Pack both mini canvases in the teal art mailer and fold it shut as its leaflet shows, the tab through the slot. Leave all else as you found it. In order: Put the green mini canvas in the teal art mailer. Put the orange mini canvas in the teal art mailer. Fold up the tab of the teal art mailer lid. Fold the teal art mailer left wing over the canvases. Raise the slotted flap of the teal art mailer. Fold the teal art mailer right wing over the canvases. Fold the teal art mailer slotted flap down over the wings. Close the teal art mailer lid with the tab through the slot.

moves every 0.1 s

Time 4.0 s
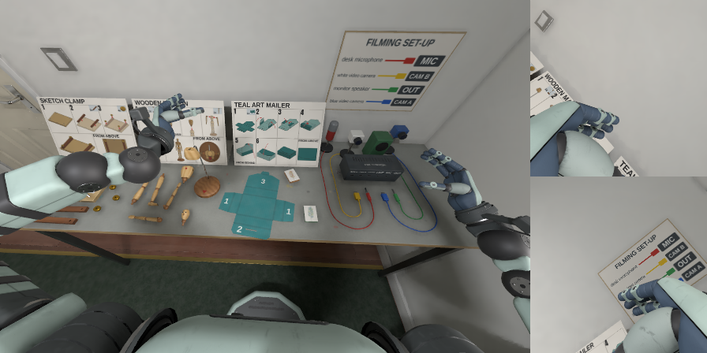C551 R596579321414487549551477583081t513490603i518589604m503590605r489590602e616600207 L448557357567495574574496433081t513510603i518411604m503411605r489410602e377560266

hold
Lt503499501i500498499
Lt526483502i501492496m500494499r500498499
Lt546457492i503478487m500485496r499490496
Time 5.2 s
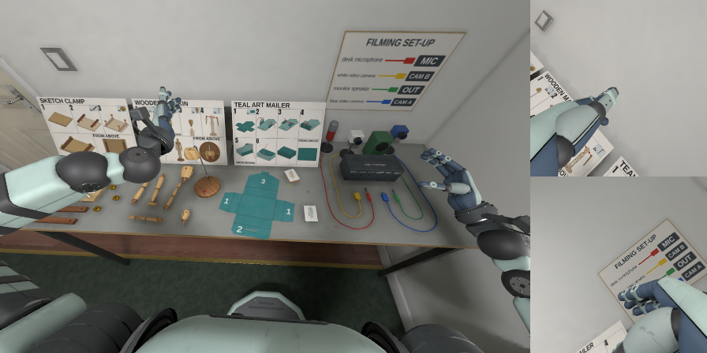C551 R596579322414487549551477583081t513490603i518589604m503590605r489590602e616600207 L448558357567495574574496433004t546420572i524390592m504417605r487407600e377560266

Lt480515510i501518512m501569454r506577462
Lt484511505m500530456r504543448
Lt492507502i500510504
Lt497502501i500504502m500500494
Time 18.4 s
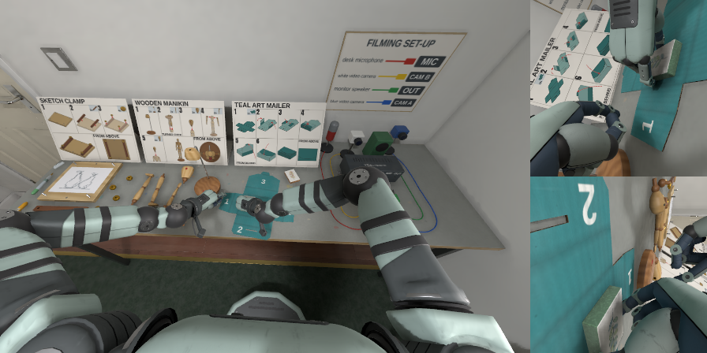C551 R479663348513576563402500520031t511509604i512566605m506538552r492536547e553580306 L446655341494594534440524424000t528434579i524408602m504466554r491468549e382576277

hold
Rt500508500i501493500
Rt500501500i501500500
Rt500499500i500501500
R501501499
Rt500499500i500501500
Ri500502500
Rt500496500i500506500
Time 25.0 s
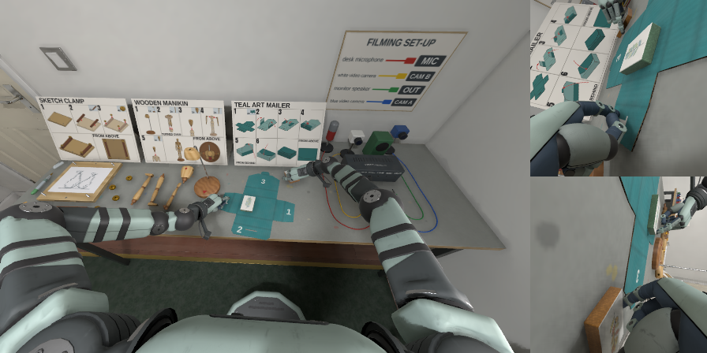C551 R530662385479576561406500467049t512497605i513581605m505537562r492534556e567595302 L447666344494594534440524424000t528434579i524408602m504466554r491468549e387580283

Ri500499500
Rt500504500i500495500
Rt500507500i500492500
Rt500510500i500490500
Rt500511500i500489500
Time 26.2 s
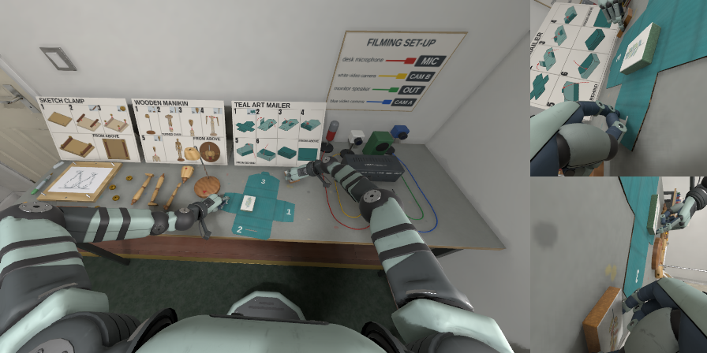C551 R530662385479576561406500467030t512509605i513566605m505537560r492534553e567595302 L447666344494594534440524424000t528434579i524408602m504466554r491468549e387580283

R501501498t501516498r500500498
Ri501485498m500500497r500500498
Rt501515498r500500498
hold
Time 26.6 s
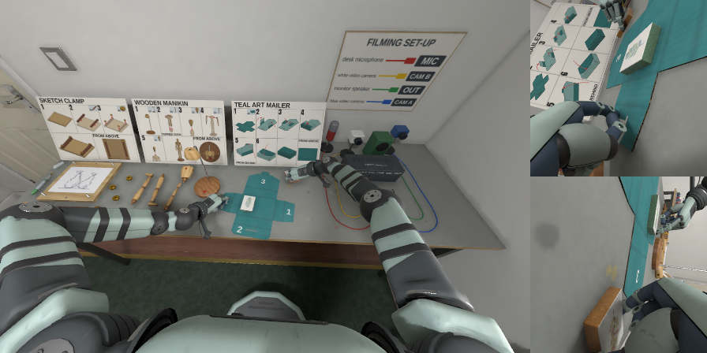C551 R530662385479576561406500467030t511509604i512566605m505537557r492534551e567595302 L447666344494594534440524424000t528434579i524408602m504466554r491468549e387580283

R499493499m500500498r500500498
R498481498
R493475493501502500500
R488480482500506500500m500501498r500501498
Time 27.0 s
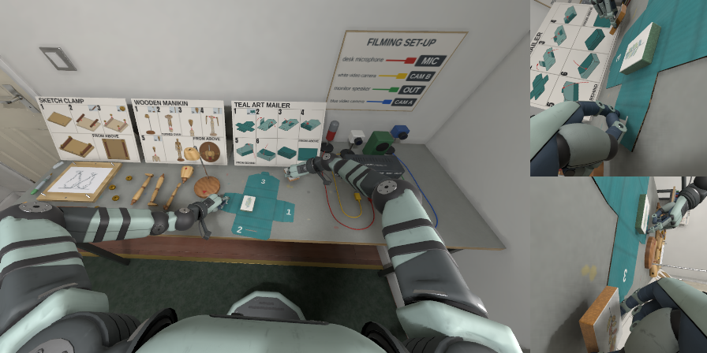C551 R528655383480576562405501469030t512509604i512566605m505537555r492534549e572586302 L447666343494594534440524424000t528434579i524408602m504466554r491468549e387580283

R484486474500508500500e513456500
R482492468500510500500e506458498
R477496460499513500500e505463497
R474499455499515500500r500501499
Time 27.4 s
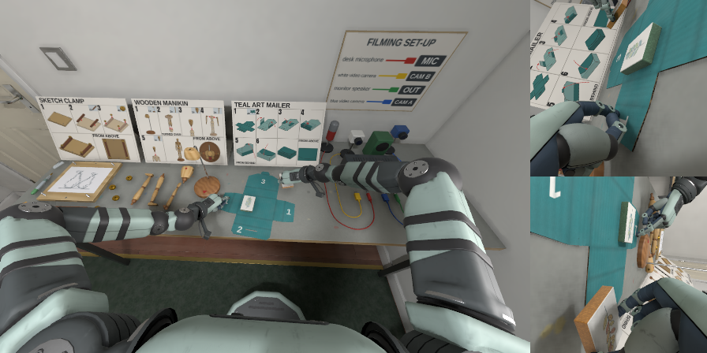C551 R519652369491577564401500486030t512509604i512566605m505538553r492535547e577569302 L447666344494594534440524424000t528434579i524408602m504466554r491468549e387580283

R472500452500516500500
R473500453500516500500
R473499453500516500500
R473502457500514500500e487497504
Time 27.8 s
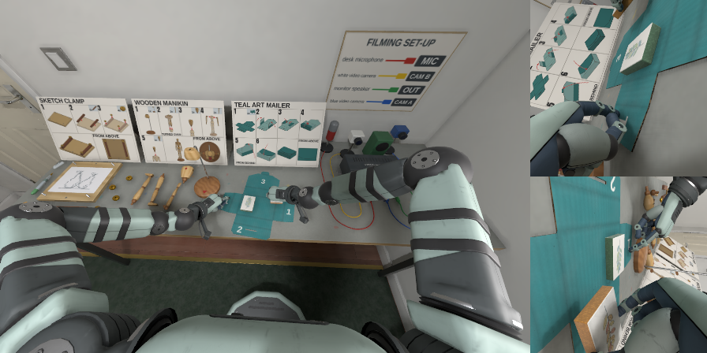C551 R508652350506577564400500509030t512509604i512566605m505538553r492536547e575562302 L447666344494594534440524424000t528434579i524408602m504466554r491468549e387580283

R475506466501512500500
R478511477500508500500
R481515490500504500500
R488514499
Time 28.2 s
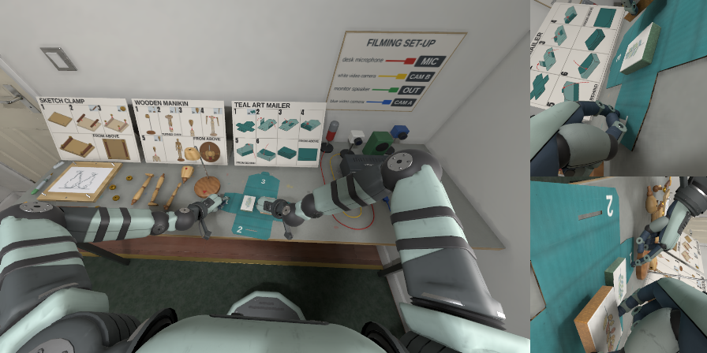C551 R499657342512577563402500519030t512509604i512566605m505538553r492536547e567566304 L447666344494594534440524424000t528434579i524408602m504466554r491468549e387580283

R495508500
hold
R501500499
hold
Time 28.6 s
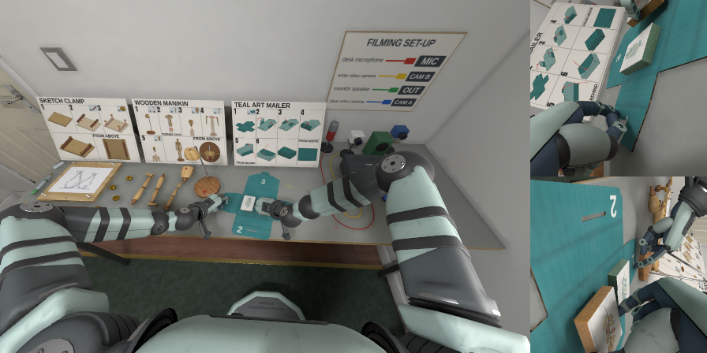C551 R499658342512577563402500519030t512509604i512566605m505538553r492536547e565567305 L447666344494594534440524424000t528434579i524408602m504466554r491468549e387580283

hold
hold
R501501500
hold
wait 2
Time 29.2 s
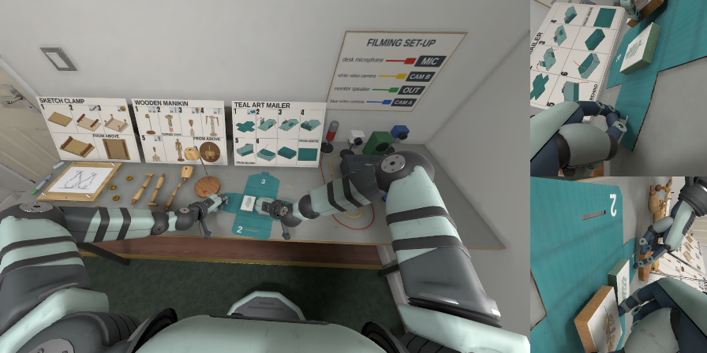C551 R499658343512577563402500519030t512509604i512566605m505538553r492536547e565567305 L447666344494594534440524424000t528434579i524408602m504466554r491468549e387580283

R501505500
R501508500
R501510500t500515499r500501500
R501509500 L501500499
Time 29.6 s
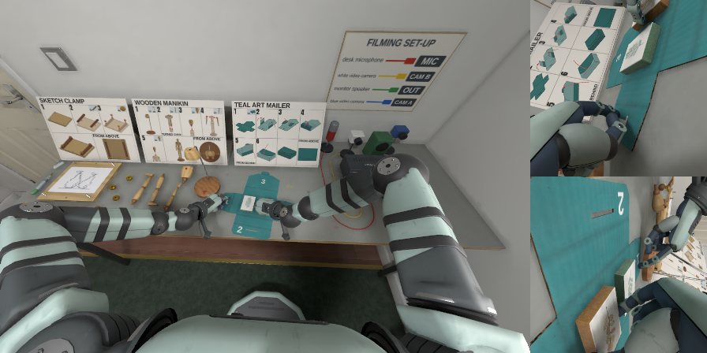C551 R499661343512577563402500519030t512509605i512566605m505538553r492536546e565569305 L447666344494594534440524424000t528434579i524408602m504466554r491468549e387580283

R501507500
R502505499
R502505499
hold
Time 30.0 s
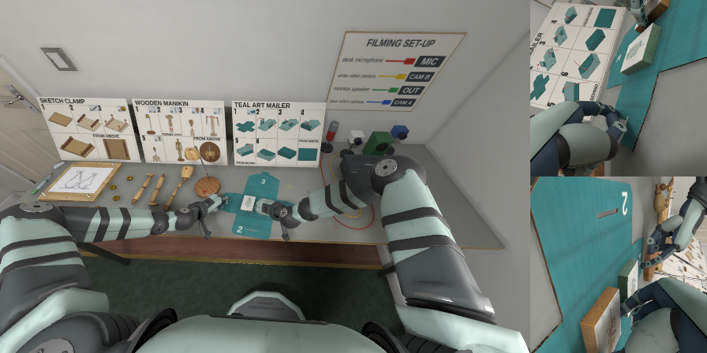C551 R499662343512576563402499519030t510509605i512566605m505538553r492537547e564571306 L447666344494594535440525424000t528434579i524408602m504466554r491468549e387580284

hold
hold
R501501499500500500500
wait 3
R501501499
hold
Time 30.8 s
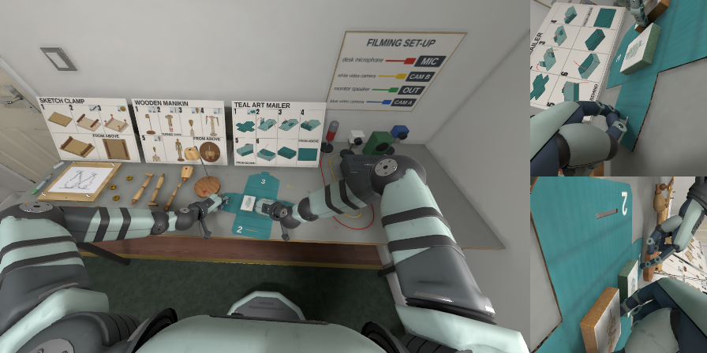C551 R498662343512576563402500519030t510509605i512566605m505538553r492537547e564570305 L447666344494594534440524424000t528434579i524408602m504466554r491468549e387580283

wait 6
Rt502513499i502488499
R501502499t501505500i501495500
R502503500t500499500i499500500
R502504500i500501500
Rt500499500
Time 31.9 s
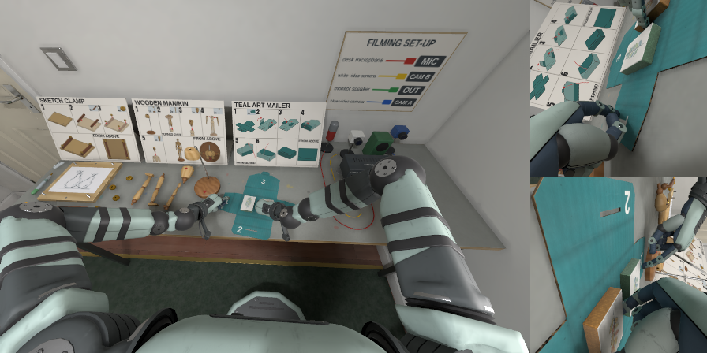C551 R499662343512576563402500519033t510507605i511568605m505538553r492537547e564571305 L447666344494594534440524424000t528434579i524408602m504466554r491468549e387580283

Rt500499500i500501500
Rt500498500i500503500
Rt501494500i501508500m500499502r500499502
Rt501492500i501513500m500500505r500499504
Rt502491500i502516499m500500505r500499504
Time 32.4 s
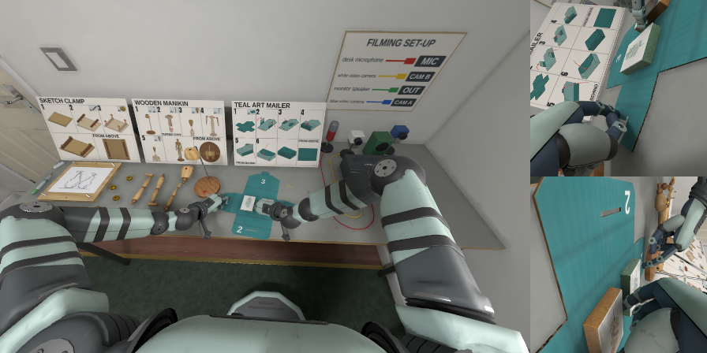C551 R499662343512576563402500519042t511501605i512575606m505537555r492536548e564571305 L447666344494594534440524424000t528434579i524408602m504466554r491468549e387580283

Rt501495500i502513498m500500505r500499505
Rt501499500i501505499m500499504r500499504
Rt501500500i500497501m500499504r500499504
R501500499t501505501i500490502m500500501r500499502
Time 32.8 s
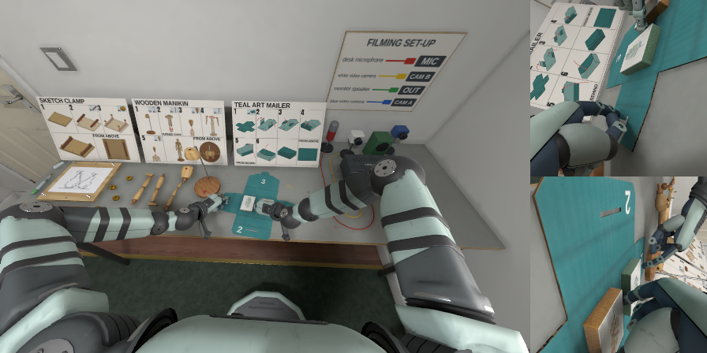C551 R499663343512576563402500519052t512497605i513586604m505536561r492534554e564571305 L447666344494594534440524424000t528434579i524408602m504466554r491468549e387580283

Rt501509501i500487502m500500498r500500498
R501500499
Rt500504500i500495500m500500497 L501501499
R501504499500500501500t500499500i500501500m500500497r500500498 L501504499
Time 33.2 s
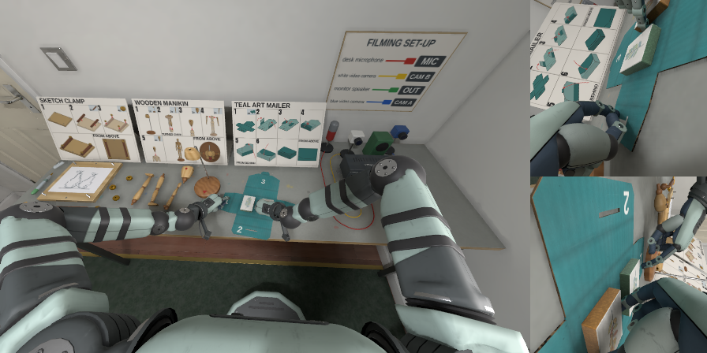C551 R499662343512576563402500519038t512504606i513574606m505536559r492534552e564571305 L447666344494594534440524424000t528434579i524408602m504466554r491468549e387580283

R501507499501500503500t500497500i500503500r500500498 L501506499
R502507499t501497500i500504500 L501505499
Rt503497500i501503500r500501500
Rt504496500i501503500m500500501r500500501
Rm500500502r500500502
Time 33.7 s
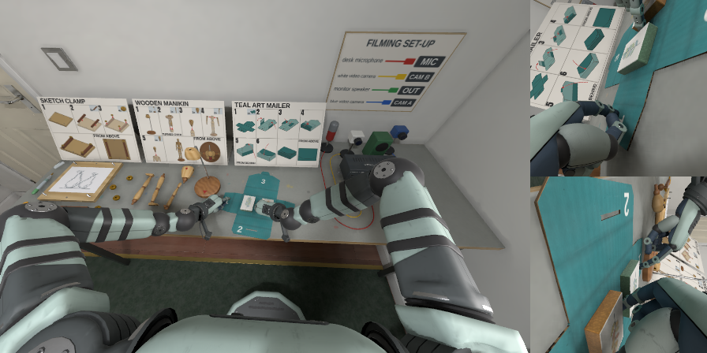C551 R499663344510576564402497519043t508502605i512578606m505536558r492535551e565572306 L447667344495594535440525424000t528434579i524407601m504466554r491468549e388581285

Li500502501
Rt505500500i501498500 L500503500
R503504500t505503500i501496500m500500499r500500499 L500505499
R503504497499499501500m500500498r500500498 L500505494i501502501
R503504494499497501500t504501500i501497500 L500504489
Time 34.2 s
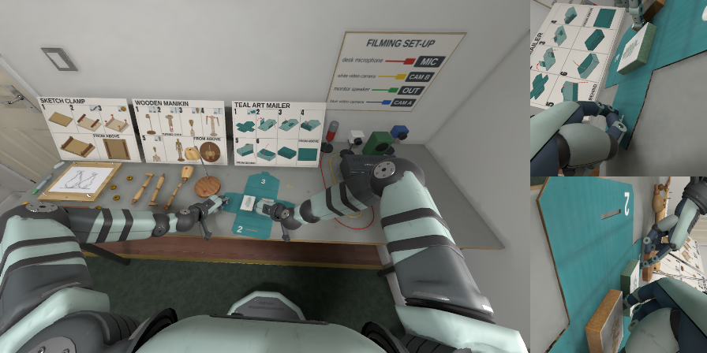C551 R499663343509576564402496518042t508502605i512577606m505536558r492534551e565572306 L447667344495593535440526424000t528434579i523405601m504466554r491468549e387582284

R502504491500495500500t505499500i501500500 L499503483i501504502
R501503488500493500500t505498500i501501500 L498503479i502506502
R501503487499493500500t505497500i501502500m500500501r500500501 L498503477
R502503487499493500500i501502500m500500502r500500502 L499503477i502507503
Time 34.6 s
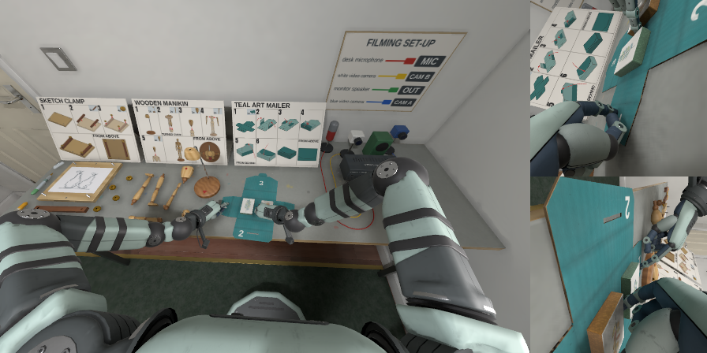C551 R499663339504576565401496510043t508501604i511577606m505536557r492534551e566571305 L446667336495593535441525424000t528434579i524405601m504466554r491468549e385582280

R502503489500494500500i501502500 L499503479i501507503
R502503491500495500500t505498500i501502500m500500502r500500502 L499503483i501507503
R501503494 L500503489i502506502
Rt505498501 L500502494
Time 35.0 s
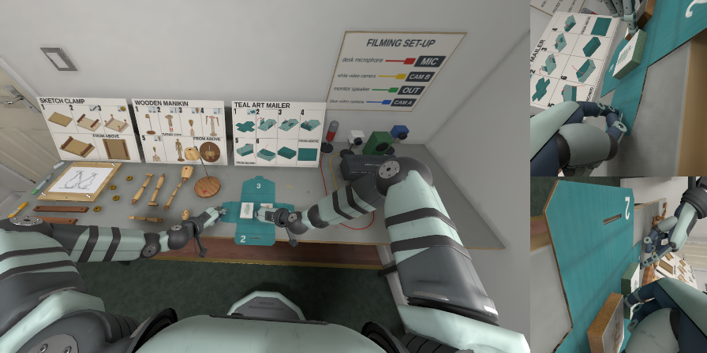C551 R499663336500576565400497503045t508500604i512579606m505536560r492534553e567571305 L446667330495593535441525424000t528434579i524406601m504466554r491468549e383583277

Rt505498501i501501500m500500501r500500501 L500498497i502506502
L500492498i501507502
Rt505498500m500500501 L501485500i500507502
Ri501501500 L502480503i499501500
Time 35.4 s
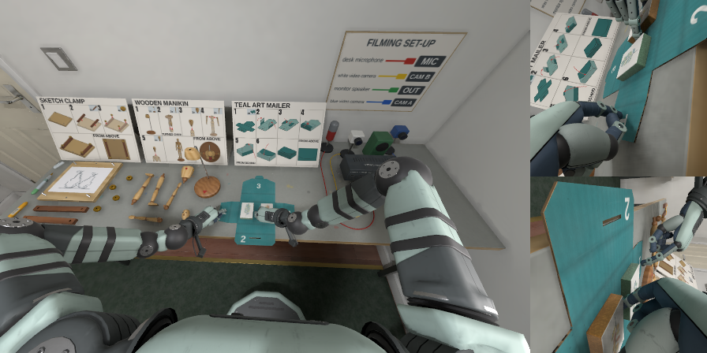C551 R499663336500576565400497503046t508500605i512580606m505536560r492534554e567571305 L446665329494594535440525424000t528434579i525411603m504466554r491468549e381581275

L502486503i499496499
L501495501
hold
Li500499499
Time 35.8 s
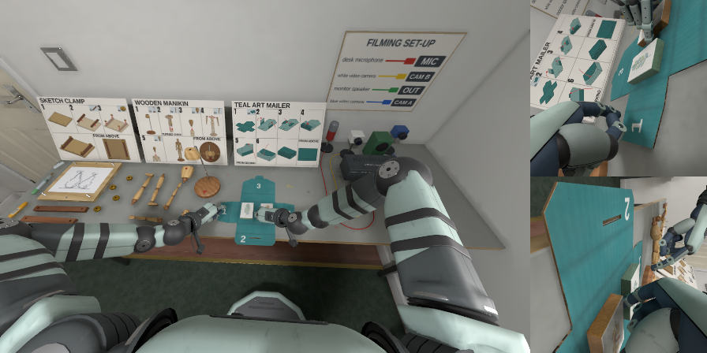C551 R499663336499576565400497503046t508499604i512580606m505536561r492534554e567571305 L446660331494594534440524424000t528434579i524409602m504466554r491468549e381579274

hold
hold
Rm500500501
L502501500
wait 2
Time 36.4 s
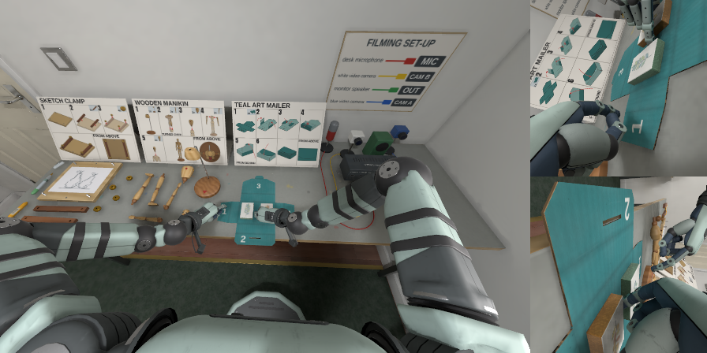C551 R499663336499576565400497503046t508499604i512580606m505536562r492534554e567571305 L447660331494594534440524424000t528434579i524408602m504466554r491468549e381579275

hold
Lt500501501i499500500
Lt499512512i497500501m500500501
Lt496532524i493501502m501499504r500499502
Lt489561523i493503502m501499506r500499504
Lt489558513i493503501m501499505r500498505
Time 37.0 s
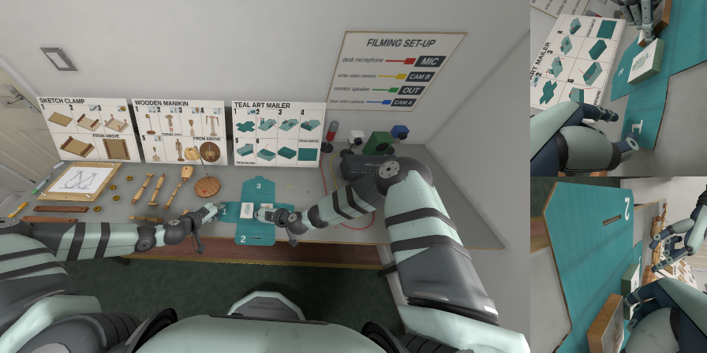C551 R499663336499576565400497503046t508499604i512580606m505536562r492534554e567571305 L447660331494594534440524424016t524465603i518409603m505465557r491468551e381579275

Lt489545501i495502501m500499504
Lm500498503r500499502
Lt496510497
Lt499504499i499500500r500500501
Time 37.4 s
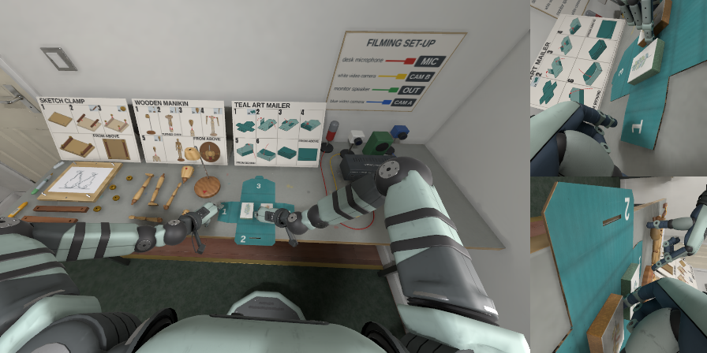C551 R499663336499576565400497503046t508499604i512580606m505536562r492534554e567571305 L447660331494594534440524424058t513509604i513412604m505463562r491466555e381579275

L505500504499499500500t499495501i499503501
R501503499499501498500 L513499515496496499500t500491499i500506501e512495520
R501503499499501497500 L523497529493493498500t500489494i500509497e523489535
L531496540491489498500t500489489i500510492e538485548
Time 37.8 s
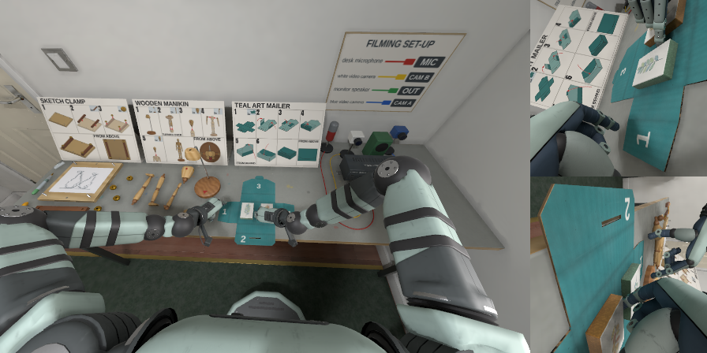C551 R499663336501576565400498504047t509498604i511580605m505536562r492534554e566571306 L450660335494595531443522421049t513502604i513418605m505463562r491466556e386577283

L535495546490488498500t500490488i500509488e547484550
L537494548489487498500t500496494i500507491e553487545
L536495547489487497500t500497496i500503494e555491539
L536496546489487497500t500499500i500501500e556497531
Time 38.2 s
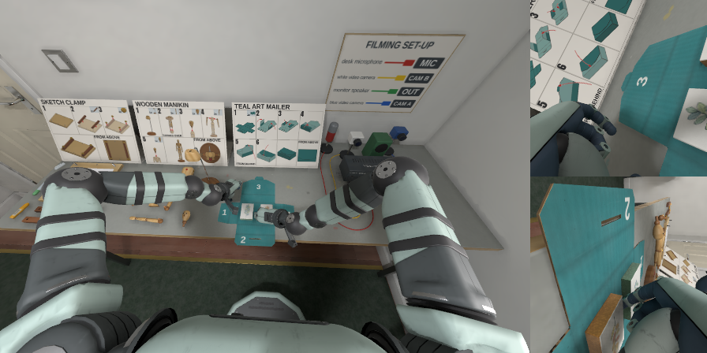C551 R498664336502576564400499504048t510498604i512580605m505536562r492534554e565571305 L466658357495599513461510409032t513492592i513430593m505463562r491466556e407573302

L535495546489487498500t500494499i500505500m500500499r500500498
L536494546489488497500t500499500i500501500m500501500r501500500
L533499542491489498500t500497499i500504498m500500499r500500499
L529507536494492498500t500494499i501506498m500500497r500500498
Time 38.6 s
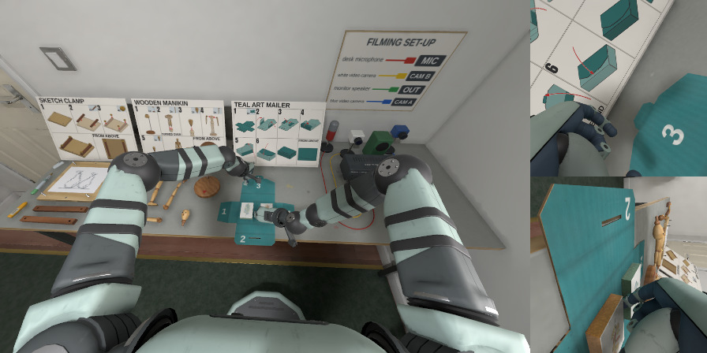C551 R498663336502576564400499504048t510498604i511581605m505536562r492534554e566570305 L481655376498600497477496403027t513488591i513433592m505463562r492466555e432573311

L525516528496495499500t500500499i500500499m500500501r500500501
L518520520t500503500i500496500
L512517512501499500500
L504509505
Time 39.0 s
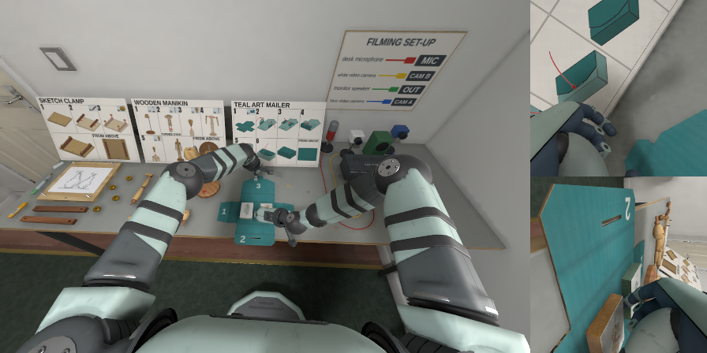C551 R498663336502576564400499504048t510498605i511581605m505536562r492534554e565570305 L489661384499600492482492402027t513488591i513433591m505464562r492466555e451582311

L500503501
hold
hold
hold
hold
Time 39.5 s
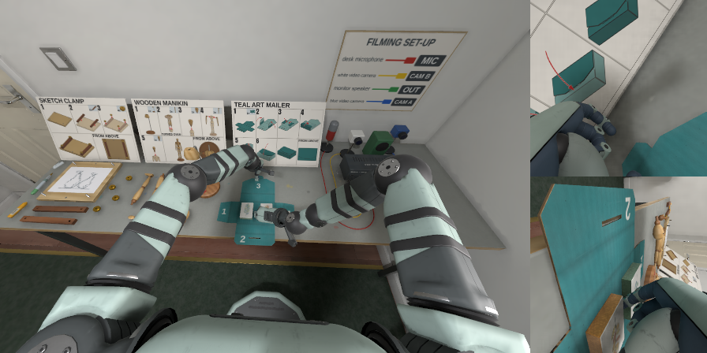C551 R498663336502576564400499504048t510498605i511581605m505536562r492534554e565570305 L490663385499600493482493402029t513489591i513432591m505464563r492466556e451583311

L498500499
L497500499
hold
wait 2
R501504499
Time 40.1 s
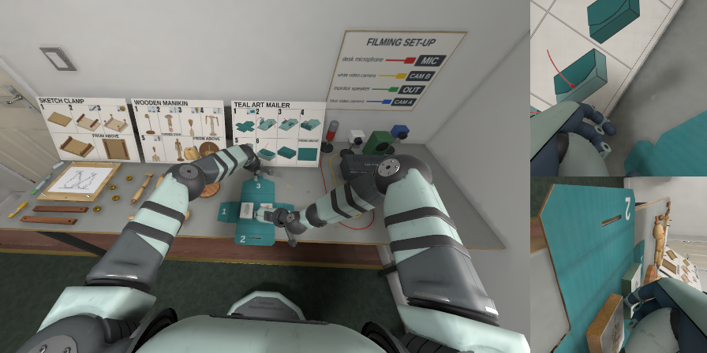C551 R498663336502576564400499504048t510498605i511581605m505536562r492534554e565570305 L489663385499600493482493402029t513489591i513432591m505464563r492466556e451583311

R501506499
R501507499
hold
R501507500 L500501499
hold
R502507500
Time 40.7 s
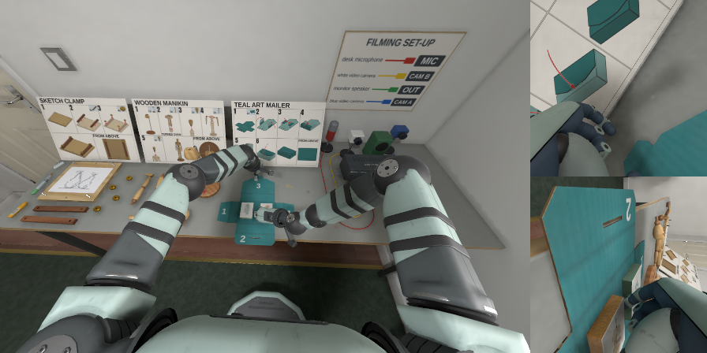C551 R498663336502576565400499504048t508498604i510581605m505536562r492534554e565570305 L489663385499600493482493402029t513489591i513432591m505464563r492466556e451583312

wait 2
L499501499
R502508500 L498502497
L497503496
L498504495
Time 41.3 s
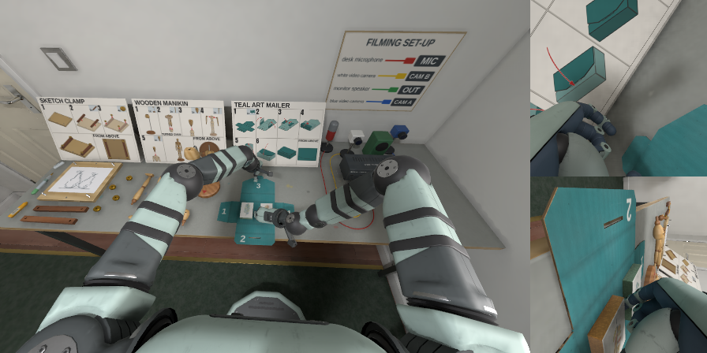C551 R498663336502576565400499504048t508498604i510581605m505536562r492534554e565570306 L488663384499600494482494402029t513489591i513432591m505464563r492466556e449583312

L498504496
L499504498
L499504500
L500505500
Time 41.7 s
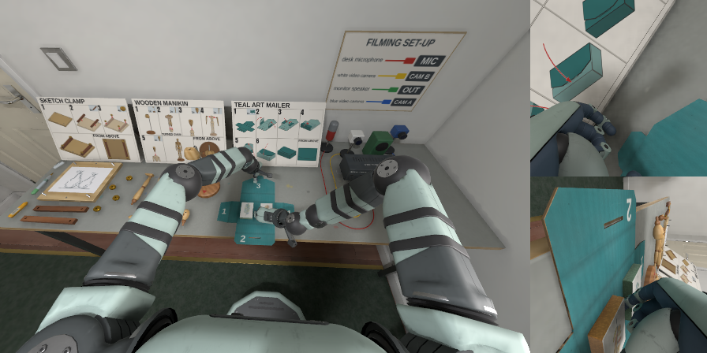C551 R498663336502576565400499504048t508498604i510581605m505536562r492534554e565570306 L488665384499600493482493402029t513489591i513432591m505464563r492466556e449583312

L500505500
L500505499
L500504499
L499504500
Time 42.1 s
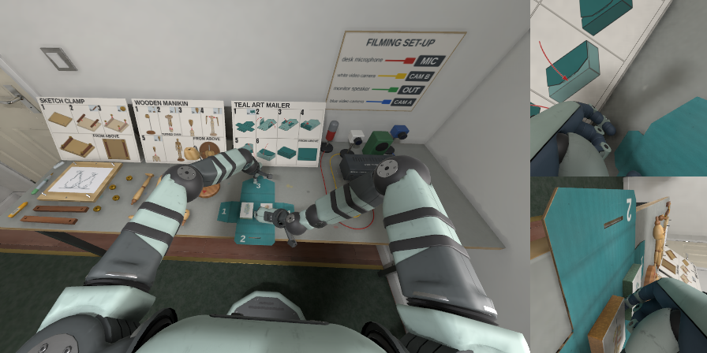C551 R498663336502576565400499504048t508498604i510581605m505536562r492534554e565570306 L488666384499600494482494402029t513489591i513432591m505464563r492466556e449584312

L499505500
L500501500
Li499499501
L500501499
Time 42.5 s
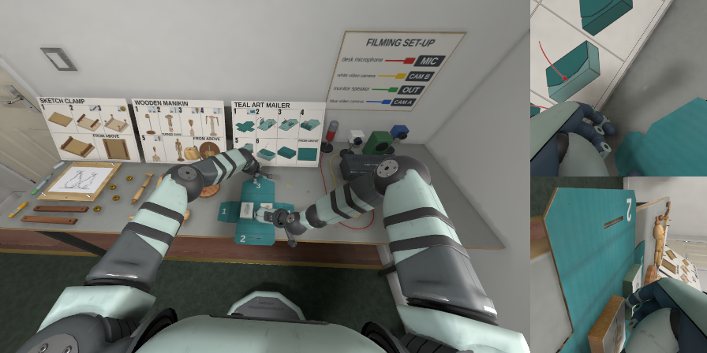C551 R498663336502576565400499504048t508498604i510581605m505536562r492534554e565570306 L488666384499600494482494402029t513489591i513432591m505464563r492466556e449584312

hold
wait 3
L499502498
L499502496i500499500
R501508500 L499502495
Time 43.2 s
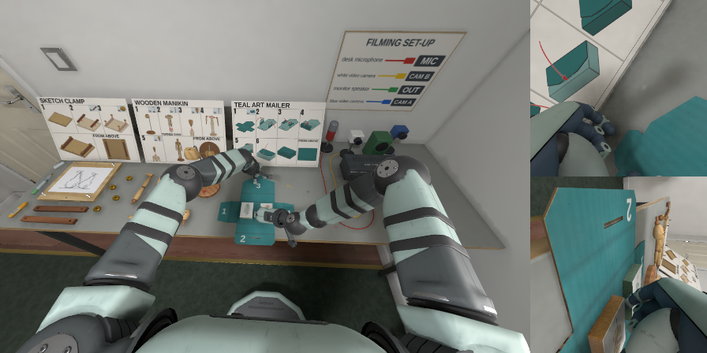C551 R498663336502576565400499504048t508498604i510581605m505536562r492534554e565570306 L488666384499600494482494402029t513489591i513431591m505464563r492466556e448584312

L499502495
L500502495
L500502495i500501501
L499502494
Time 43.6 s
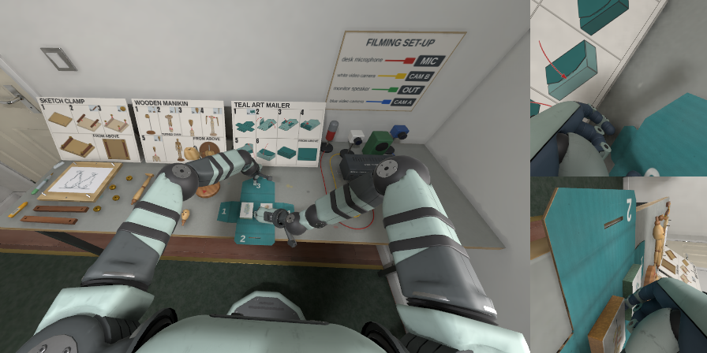C551 R498663336502576565400498504048t507498604i509580605m505536562r492534554e565571306 L488666381499600494482494402030t513489591i513430591m505464563r492466556e446583312

L499502494
L499503495i500501500
L500503495i500501500
L500503495
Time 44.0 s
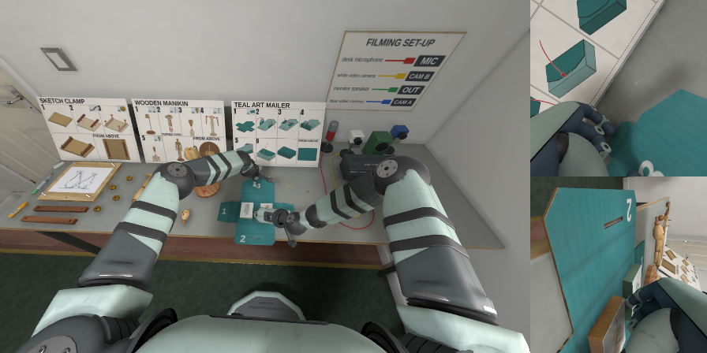C551 R498663336502576565400498504048t507498604i509580605m505536562r492534554e565571306 L488666380499600494482494402030t513489591i513430591m505464563r492466556e444582312

L500503494i500502500
L499503495499500500500i500504500
L500501500500500500500
R502508501 L500502501i501507500
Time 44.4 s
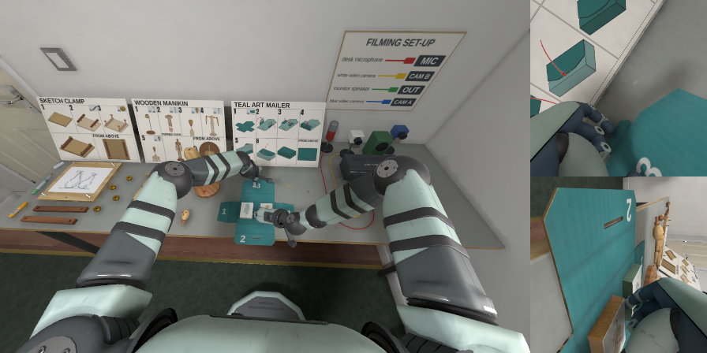C551 R498663336501576565400498504048t507498604i509580605m505536562r492534554e565571305 L488665379499600494483494402031t513489591i512428592m505464563r492466556e443582312

hold
L500503499499500500500i501506500
Li501506499
hold
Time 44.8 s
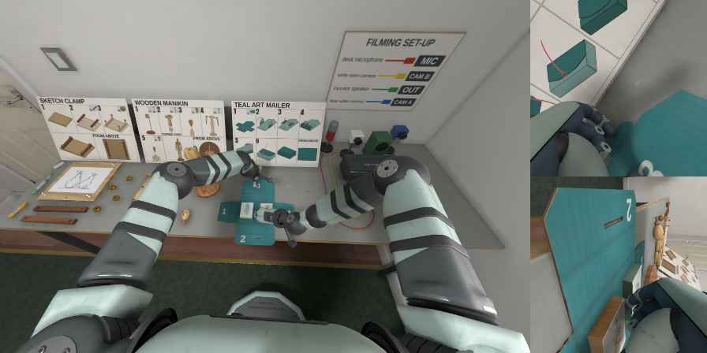C551 R498663336501576565400498504048t507498604i509580605m505536562r492534554e565571305 L488665380499600494483494402030t513489591i513431592m505464563r492466556e444582312

hold
L499504498
L499505498i501506499
L499505495
L499504493
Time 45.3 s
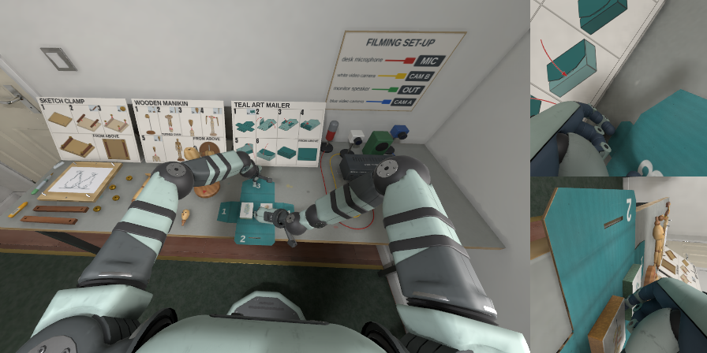C551 R498663336501576565400498504048t507498604i509580605m505536562r492534554e565570306 L487666379499600495483495402030t513489591i513430591m505464563r492466556e444582312

L499503493
L499502494i501508499
Li501510499
L500501496501501500500
